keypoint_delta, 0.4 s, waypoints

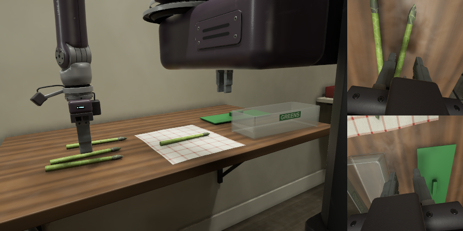R 186 100 875, -1 100 1, -48 -1 88, 30. L -234 195 566, 0 100 0, 39 0 -92, 35. Base. Camera 250, -1 22 98, 100 4 0

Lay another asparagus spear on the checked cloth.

R500500500 L496540503500499490500500506 B500500500
